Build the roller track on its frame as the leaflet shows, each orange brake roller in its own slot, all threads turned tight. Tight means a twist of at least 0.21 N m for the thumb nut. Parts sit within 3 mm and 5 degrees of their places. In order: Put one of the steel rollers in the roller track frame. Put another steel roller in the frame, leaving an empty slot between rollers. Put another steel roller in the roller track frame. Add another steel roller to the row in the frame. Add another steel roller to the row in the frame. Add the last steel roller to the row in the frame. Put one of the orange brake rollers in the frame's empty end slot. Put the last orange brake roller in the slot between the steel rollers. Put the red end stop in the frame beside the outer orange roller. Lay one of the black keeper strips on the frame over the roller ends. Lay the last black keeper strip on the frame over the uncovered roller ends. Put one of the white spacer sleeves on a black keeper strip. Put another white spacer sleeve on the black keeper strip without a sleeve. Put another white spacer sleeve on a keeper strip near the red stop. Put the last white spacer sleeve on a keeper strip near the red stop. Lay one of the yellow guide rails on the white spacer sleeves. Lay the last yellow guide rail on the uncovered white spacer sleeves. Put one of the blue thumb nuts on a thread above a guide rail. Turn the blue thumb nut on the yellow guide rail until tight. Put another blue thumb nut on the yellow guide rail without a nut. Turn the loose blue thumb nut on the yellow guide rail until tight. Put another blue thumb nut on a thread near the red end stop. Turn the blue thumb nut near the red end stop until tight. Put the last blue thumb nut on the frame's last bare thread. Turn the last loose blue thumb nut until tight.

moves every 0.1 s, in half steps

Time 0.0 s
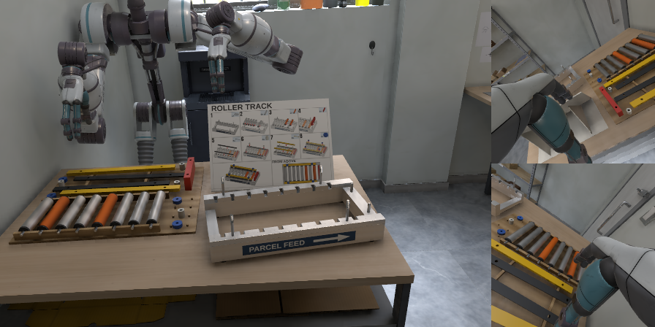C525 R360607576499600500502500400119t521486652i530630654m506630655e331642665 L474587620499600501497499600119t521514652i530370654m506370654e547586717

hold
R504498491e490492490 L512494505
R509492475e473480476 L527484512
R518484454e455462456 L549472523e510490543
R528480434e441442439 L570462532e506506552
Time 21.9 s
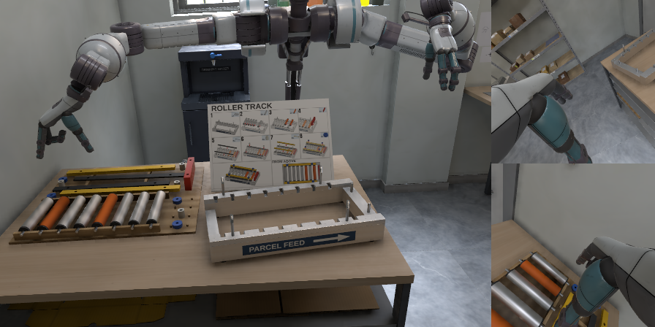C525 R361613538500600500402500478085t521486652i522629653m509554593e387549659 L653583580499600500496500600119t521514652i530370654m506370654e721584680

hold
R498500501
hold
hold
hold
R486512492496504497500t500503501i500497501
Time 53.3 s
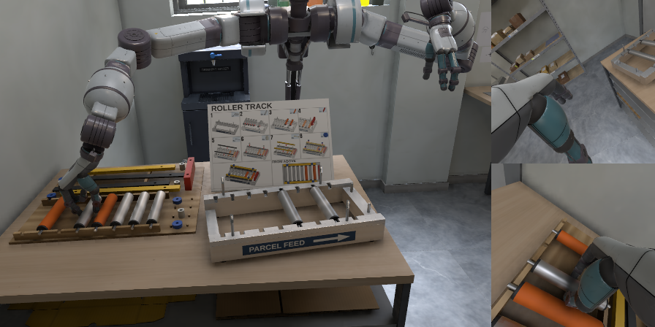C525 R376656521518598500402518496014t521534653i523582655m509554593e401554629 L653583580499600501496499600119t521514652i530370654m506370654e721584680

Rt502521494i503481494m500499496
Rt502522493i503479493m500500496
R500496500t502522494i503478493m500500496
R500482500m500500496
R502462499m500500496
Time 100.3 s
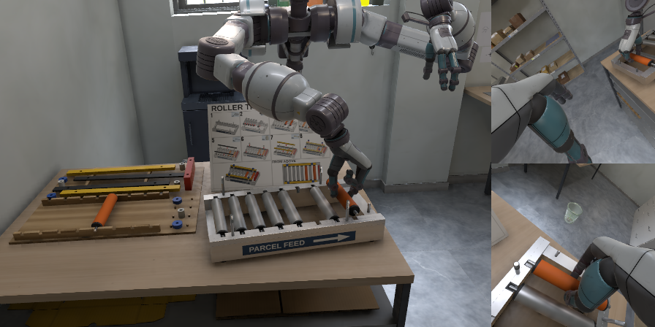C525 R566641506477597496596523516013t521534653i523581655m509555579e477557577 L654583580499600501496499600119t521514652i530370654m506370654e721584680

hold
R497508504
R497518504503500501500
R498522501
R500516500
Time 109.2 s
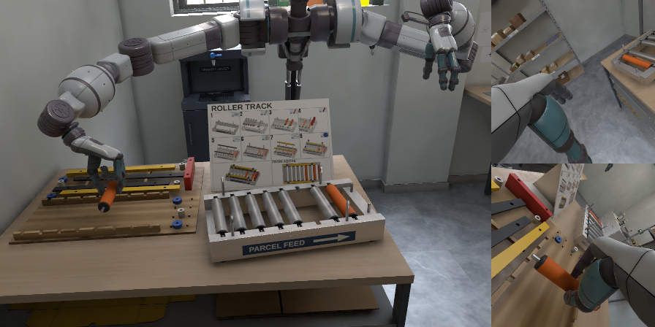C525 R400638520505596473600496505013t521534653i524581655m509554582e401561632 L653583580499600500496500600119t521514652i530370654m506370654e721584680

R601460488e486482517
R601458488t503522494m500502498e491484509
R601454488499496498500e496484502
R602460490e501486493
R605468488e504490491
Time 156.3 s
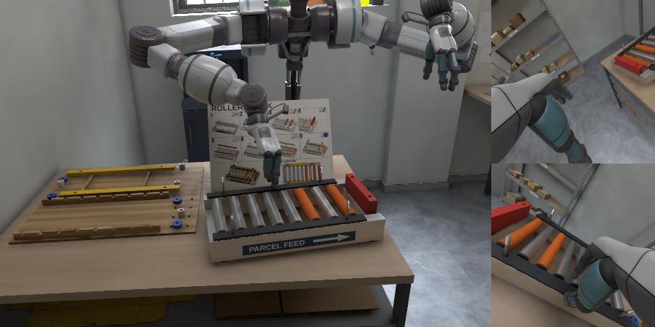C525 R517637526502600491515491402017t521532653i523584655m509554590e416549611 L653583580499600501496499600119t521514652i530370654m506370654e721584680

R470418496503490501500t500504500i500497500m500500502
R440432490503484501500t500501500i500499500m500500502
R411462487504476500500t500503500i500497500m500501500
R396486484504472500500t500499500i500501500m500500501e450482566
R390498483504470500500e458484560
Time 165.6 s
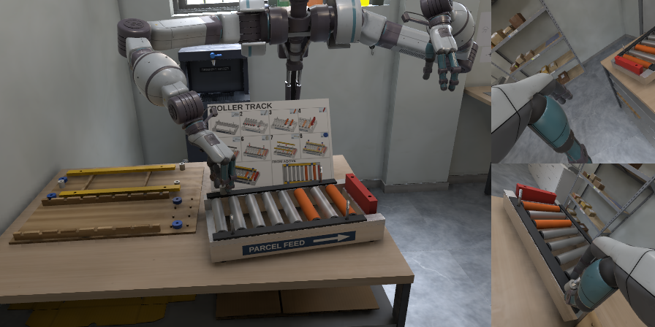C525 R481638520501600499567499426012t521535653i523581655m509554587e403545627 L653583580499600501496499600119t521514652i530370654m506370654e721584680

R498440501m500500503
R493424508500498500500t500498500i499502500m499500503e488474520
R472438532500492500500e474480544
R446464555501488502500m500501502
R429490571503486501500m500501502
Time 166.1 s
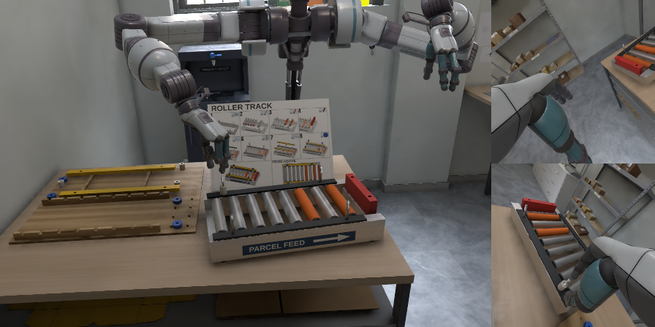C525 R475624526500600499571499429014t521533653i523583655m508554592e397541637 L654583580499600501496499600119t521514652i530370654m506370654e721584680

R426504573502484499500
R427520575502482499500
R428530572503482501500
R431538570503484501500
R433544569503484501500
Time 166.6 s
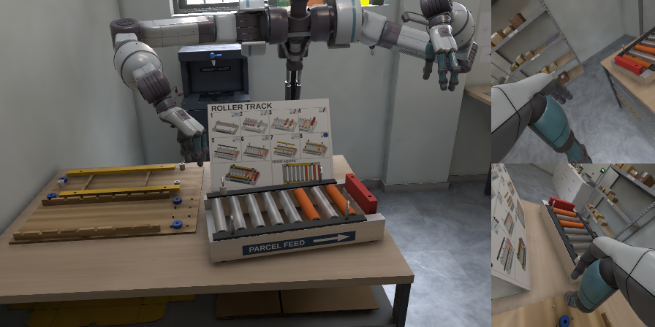C525 R456628545500600499581500441015t521533653i523583655m508554593e388547658 L653583580499600500496500600119t521514652i530370654m506370654e721584680

R433550569502484499500
R434548566502484499500
R438550562501486502500
R447552552501488502500
R468550533503492501500
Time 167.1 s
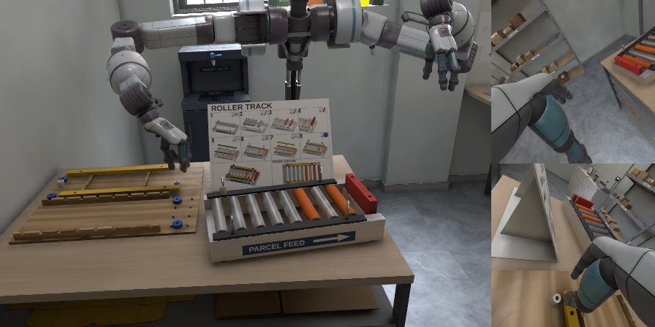C525 R440642562499600499588500452015t521533653i523583655m508554593e384550672 L653583580499600500496500600119t521514652i530370654m506370654e721584680

R486542512
R498528501
hold
hold
hold
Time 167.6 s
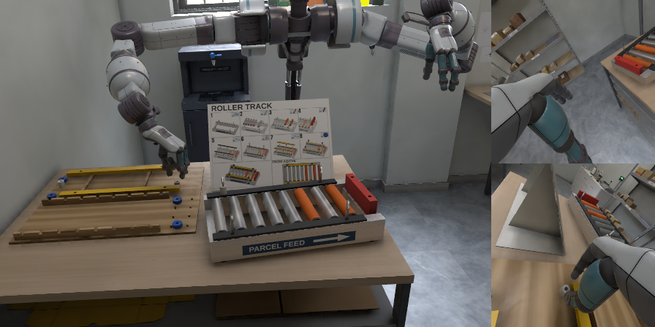C525 R438648564499600500589501454015t521533653i523583655m508554593e384551672 L653583580499600501496499600119t521514652i530370654m506370654e721584680

R498512501
R500526500
R500532500
R500528500e502500487
R500524500e502496487
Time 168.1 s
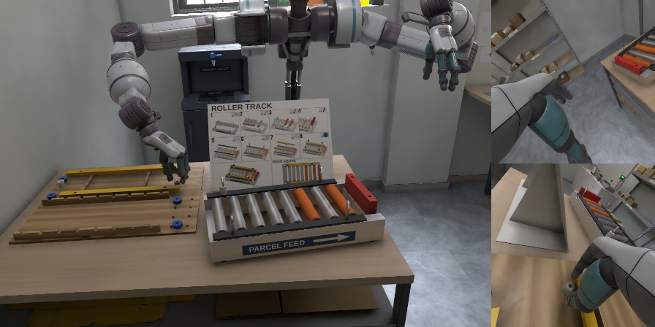C525 R438653564500600501589501454015t521533653i523583655m508554593e385551670 L653583580499600501496499600119t521514652i530370654m506370654e721584680

R499518498
R500512500
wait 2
Ri500498500
Rt501504500i501495500
hold
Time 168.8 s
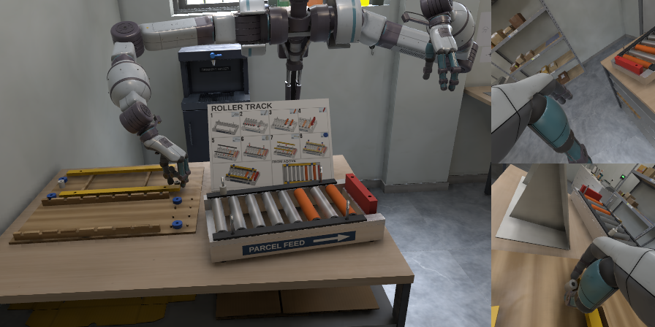C525 R438656564499600500589501454013t521534653i523581655m508554593e385551668 L653583580499600501496499600119t521514652i530370654m506370654e721584680

Ri500495500
Rt500503500i500495500
Ri501495500
Rt500503501i501495500
Rt500501500i500498499
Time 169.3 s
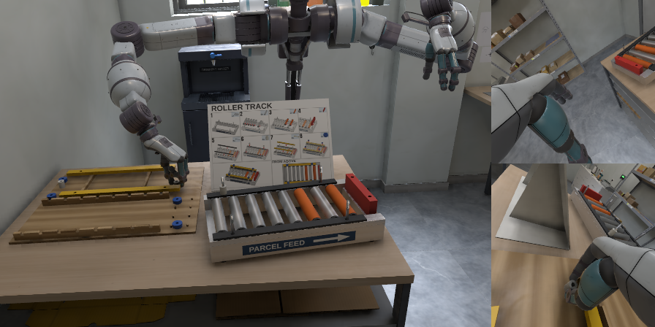C525 R438656564499600500589501454006t521538653i524575655m508554593e385551668 L653583580499600501496499600119t521514652i530370654m506370654e721584680

Rt501505499i501495498m500500497
Rt501509497i501491497m500499496
R500498500
R500480500t501510497i501490497m500500496
R501460497m500500496
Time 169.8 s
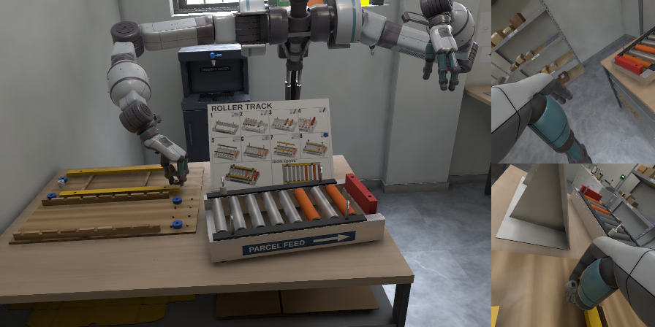C525 R438655564499600500589501454004t521539653i524574654m508554589e385551669 L653583580499600501496499600119t521514652i530370654m506370654e721584680

R508436486m500500496
R519420472500502500500m500500496
R530418447500506500500
R538428429500510500500t502509498m500500496
R544434419502510499500e516480434
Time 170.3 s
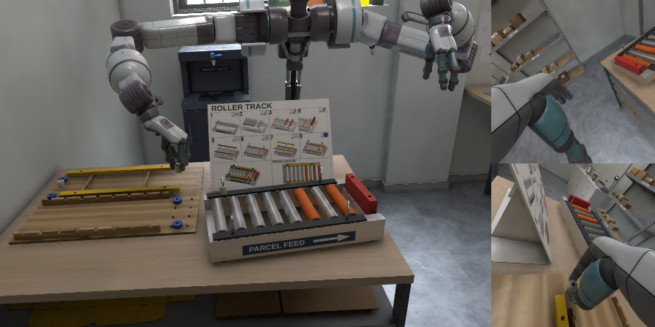C525 R443636554499600500586500450004t521539653i524574654m509554583e386549665 L653583580499600501496499600119t521514652i530370654m506370654e721584680

R546438413500510500500m500500497
R547444410500510500500m500501498
R551456410500510500500
R553470405498510501500
R553482402498510501500e544482410
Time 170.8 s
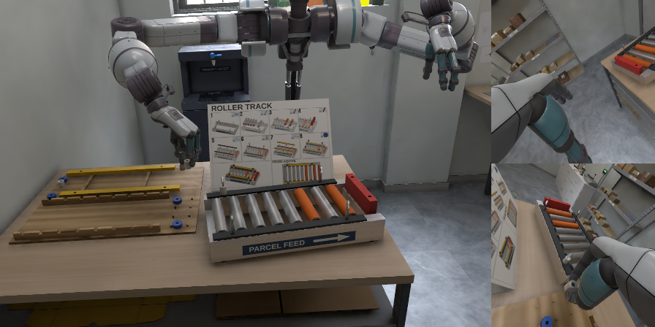C525 R456623530500600501582501442004t521539653i524573654m509555580e393544644 L653583580499600501496499600119t521514652i530370654m506370654e721584680

R552490400498510501500e550482409
R554496399498510501500e556488410
R554500399497510499500e560494410
R554500399497510499500e563498415
R552498400498510501500e568500417
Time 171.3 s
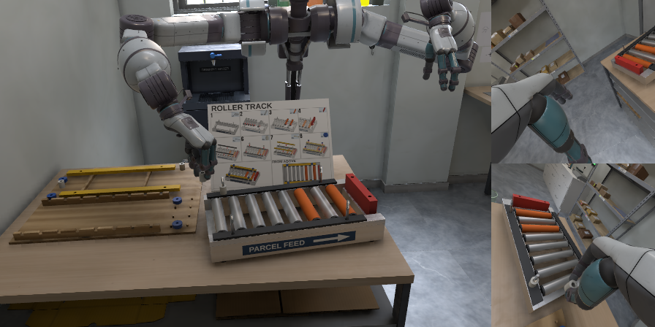C525 R470621503500600501576501435004t521539653i524573654m509555580e409541619 L653583580499600501496499600119t521514652i530370654m506370654e721584680

R554496399496510502500e574500418
R554498399496510502500t503510498i501491498m500501499e580502422
R552502400498510501500e586508423
R551500401498510501500e590510427
R548504409496510502500e588516436
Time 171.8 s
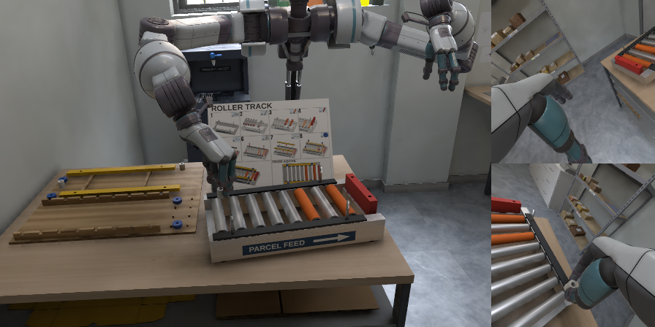C525 R484621477500600502570501429005t522540653i524574655m509556579e431542597 L653583580499600501496499600119t521514652i530370654m506370654e721584680

R535514435e567518456
R517528465496504502500
R503526489
R496510497
hold
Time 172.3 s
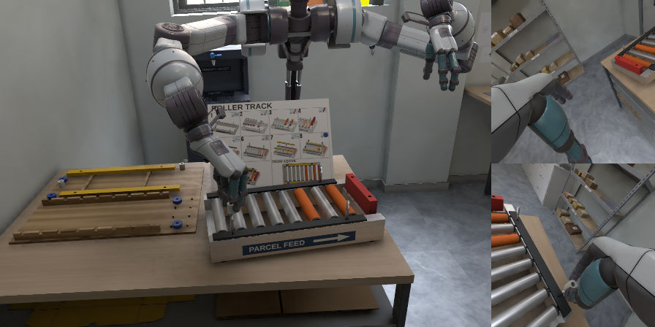C525 R489624467499600500567501426005t522540653i524574655m509556579e441546591 L653583580499600501496499600119t521514652i530370654m506370654e721584680

hold
hold
hold
R501504497504500500500
R501506497507500501500
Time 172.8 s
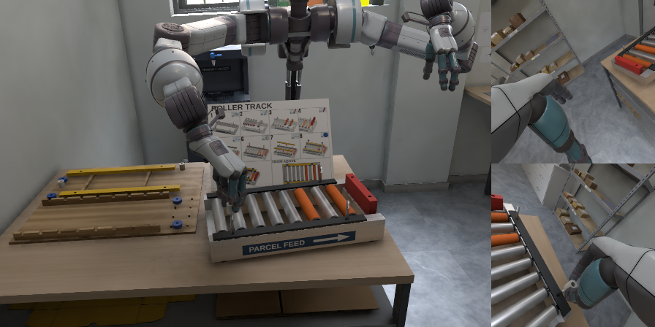C525 R489625467499600501567501426005t522540653i524574655m509556579e442547590 L653583580499600501496499600119t521514652i530370654m506370654e721584680

R503510496507500501500
R504512498504500500500
R502514499503500501500
R500512500
R500506500
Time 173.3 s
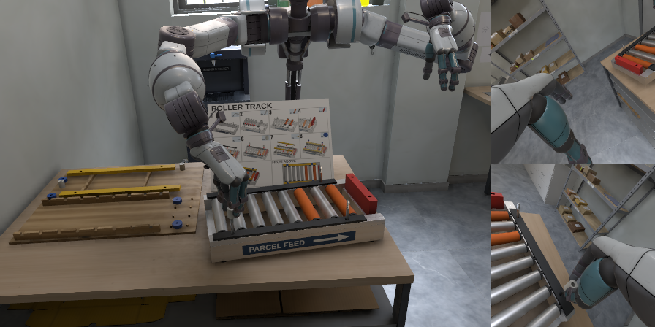C525 R489628467499600505567504426005t522540653i524574655m509556579e446549588 L653583580499600501496499600119t521514652i530370654m506370654e721584680

hold
hold
R500516500
R500534500
R500546500
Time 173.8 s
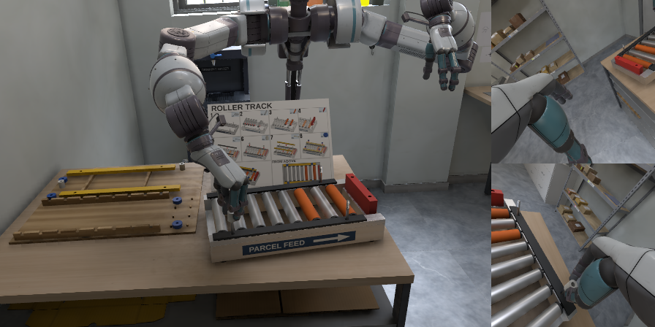C525 R489631467499600505567505426005t522540653i524574655m509556579e446551588 L653583580499600501496499600119t521514652i530370654m506370654e721584680

R500544500e509520495
R500536500e507514496
R500526500
R501516502
R500502500
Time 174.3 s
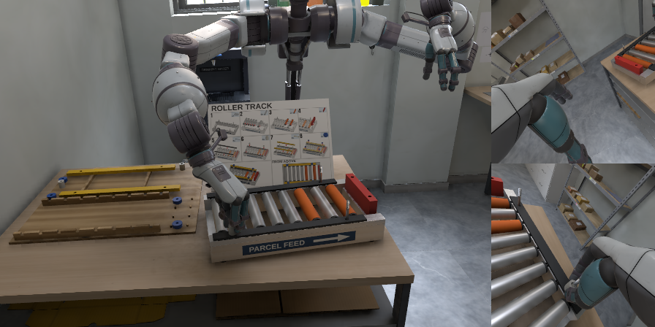C525 R489640467499600505567504426005t522540653i524574655m509556579e448555587 L653583580499600501496499600119t521514652i530370654m506370654e721584680

hold
hold
Rt501505499i500495499
Rt500501500i500499500
Rt500499500i500501500
hold
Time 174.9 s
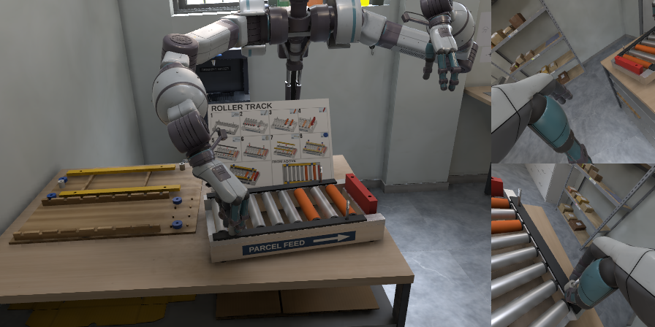C525 R489640467499600505567504426007t521538653i524575656m509556579e448555587 L653583580499600501496499600119t521514652i530370654m506370654e721584680

Rt500499500i500501500
Rt500499500
Rt500495500i499505500m500500501
Ri499506499m500501504
Rt500497500m500498508
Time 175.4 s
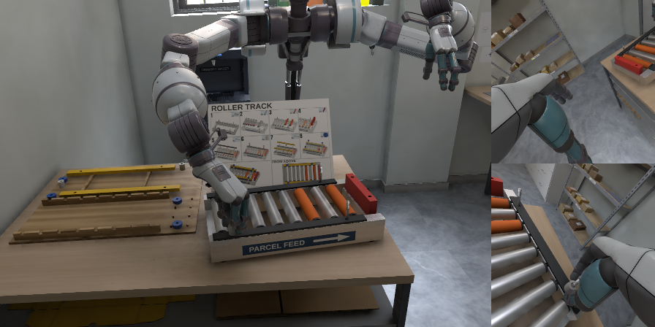C525 R489640467499600505567504426014t521534653i523580655m509556581e448555587 L653583580499600501496499600119t521514652i530370654m506370654e721584680

Rt500500499m500498510
R500490500t500501500
R500472500t500501500m500501504
R497446504i500499500m500500503
R495424512m500500503e473450513
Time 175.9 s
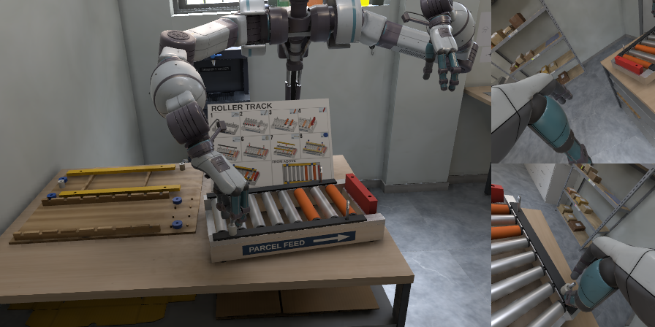C525 R489632467499600505567504426013t521534653i523582655m509554591e446552588 L653583580499600501496499600119t521514652i530370654m506370654e721584680

R484428536t500498500i500501500e446444530
R466458571500498500500e414454554
R450488596e395468574
R445500603499498498500e396478580
R445500603e404486583
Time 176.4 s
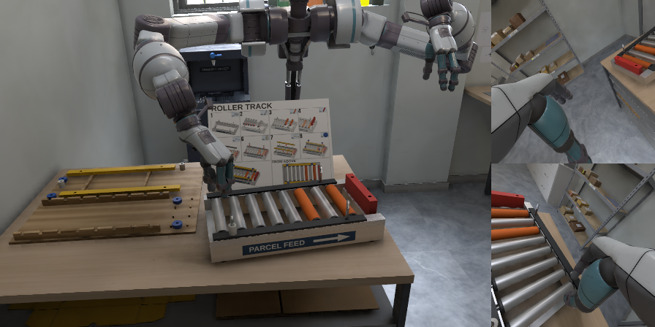C525 R479624488498600503568503427016t521533653i523583655m509554593e424541603 L653583580499600500496500600119t521514652i530370654m506370654e721585680

R447498602502498499500e413488587
R449502603502496499500e419492590
R449502603e427494588
R448502604502498499500e430500593
R446500605502498499500e435506597
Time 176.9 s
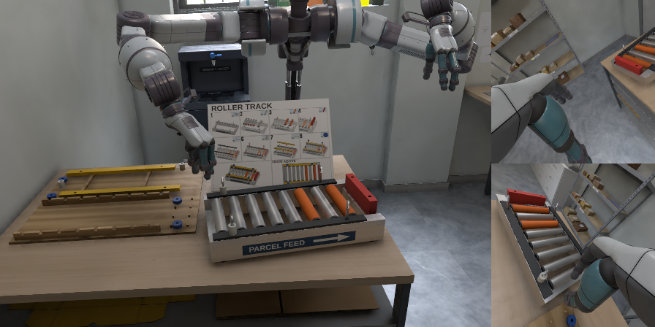C525 R466623515498600502569502428016t521532653i523583655m509554593e403538627 L653583580499600500496499600119t521514652i530370654m506370654e721585680

R446504605e440512599
R449506601502498499500e445514603
R449518603502496499500e451524602
R449522601e459524600
R448528600502498499500
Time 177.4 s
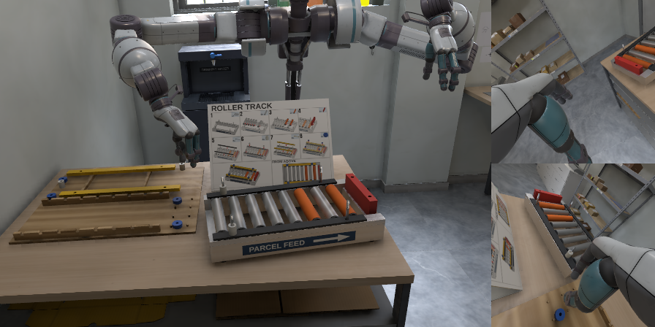C525 R452626542499600501571502429016t521532653i523583655m509554593e389543655 L653583580499600500496500600119t521514652i530370654m506370654e721585680

R449534599502498499500
R450542600502496499500
R453538597
R459534600500498500500
R467530605e492526610
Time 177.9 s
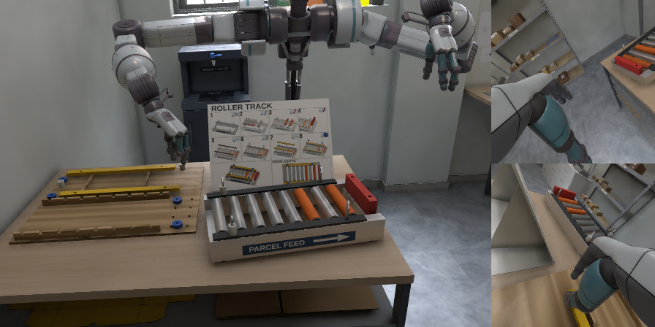C525 R441636569499600500572501431016t521532653i523583655m509554593e383550683 L653583580499600500496499600119t521514652i530370654m506370654e721584680

R475526608500498500500e499530615
R483522610e503530617
R489518609501498497500e511524615
R494522609502498499500e515520610
R496528584
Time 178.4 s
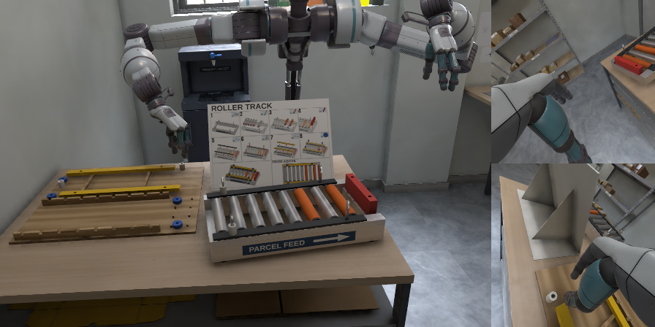C525 R437641598499600499573500432016t521532653i523583655m509554593e384557714 L653583580499600501496499600119t521514652i530370654m506370654e721585680

R497540545
R500536512502498499500
R500522500
hold
hold
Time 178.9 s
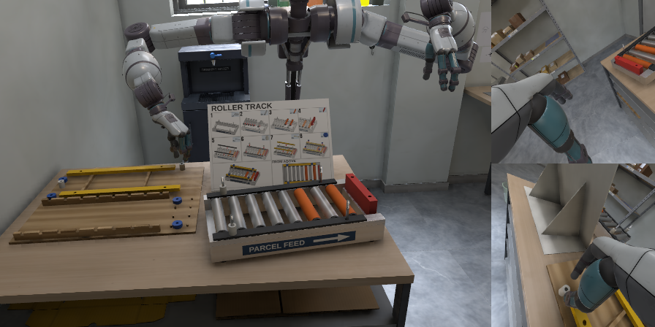C525 R437647601500600500574500433016t521532653i523583655m509554593e385557718 L653583580499600501496499600119t521514652i530370654m506370654e721585680

hold
hold
R499514498
R499528498
R497532499
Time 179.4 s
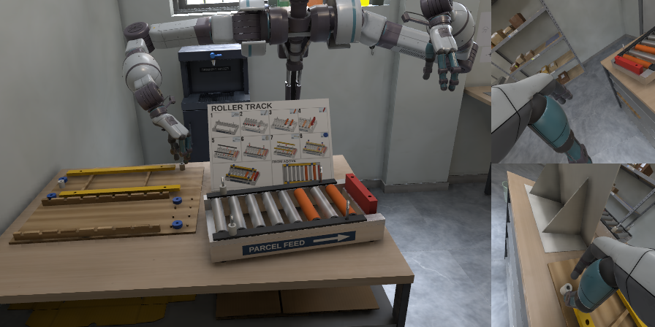C525 R437651601500600500574500433016t521532653i523583655m509554593e385556717 L653583580499600501496499600119t521514652i530370654m506370654e721584680

R498530501
R500526500
R500520500
R500512500
hold
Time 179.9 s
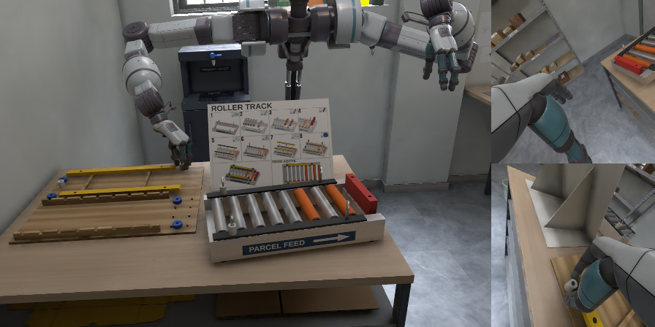C525 R437656601500600500574500433016t521532653i523583655m509554593e384556714 L653583580499600501496499600119t521514652i530370654m506370654e721584680

hold
Rt500502500i500499500
Rt500505500i500496500
Rt500505500
Rt500505500i500496500
Rt500504500i501495500
Rt500504500
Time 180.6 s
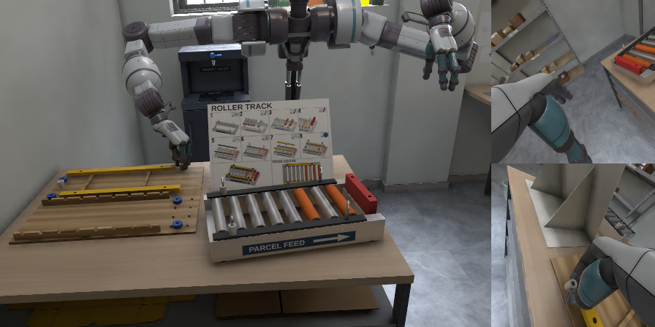C525 R437656601500600500574500433007t521539653i523578655m509554593e384556714 L653583580499600501496499600119t521514652i530370654m506370654e721584680

Rt500504500i501495500
Rt500502499i500498499
Rt501506498i501494498m500500497
Rt501510497i501491497m500499496
R500498500
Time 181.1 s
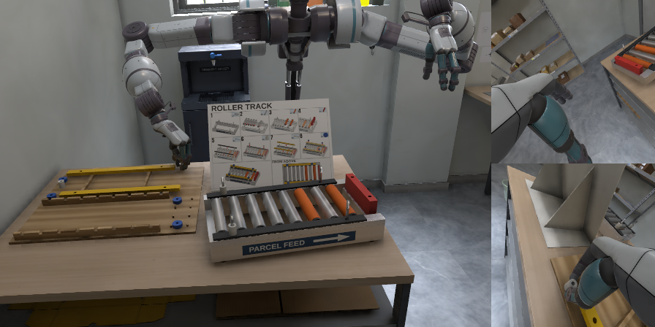C525 R437656601500600500574500433004t522541653i524576655m509554590e384556714 L653583580499600501496499600119t521514652i530370654m506370654e721585680

R500482500i501490497m500500496
R501462497m500500496
R503442480m500500496
R505432456m500500496
R507442425
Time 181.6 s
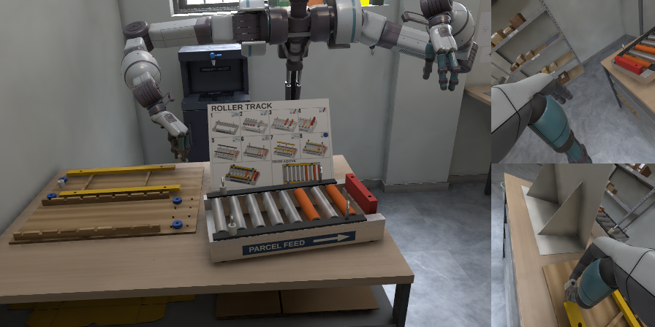C525 R437645597500600500574500433003t522541653i524575654m509554584e384555713 L653583580499600500496500600119t521514652i530370654m506370654e721584680

R508458402m500500496
R506466391
R509468392m500501497
R513466395
R521466397
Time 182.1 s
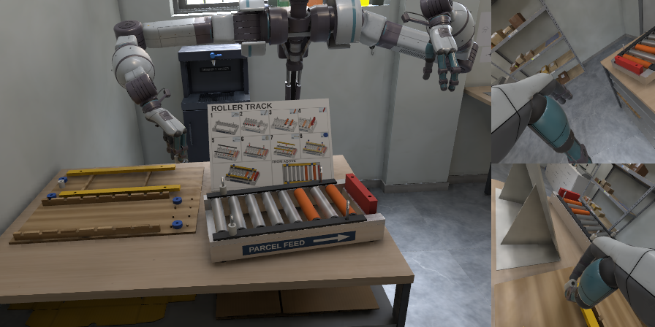C525 R439635570500600501574501433004t522541653i524575654m509555580e383551687 L653583580499600501496499600119t521514652i530370654m506370654e721584680

R539466405
R562468418e514478405
R584472438e516474418
R598474458e519476426
R607482475e520482432
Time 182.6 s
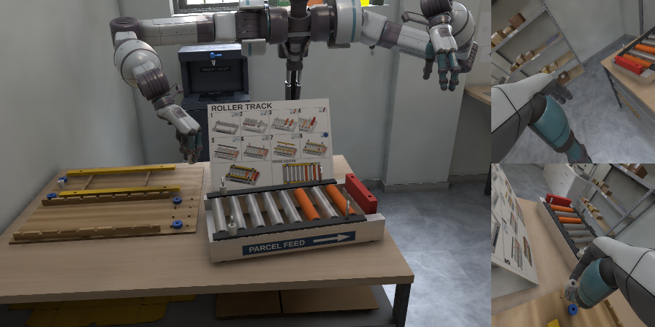C525 R457627550500600501574501433004t522541653i524575654m509555579e387545662 L653583580499600501496499600119t521514652i530370654m506370654e721584680

R608482481e520482437
R608482481e523480435
R610484480e528480430
R611486478e534480424
R610490480e539480421
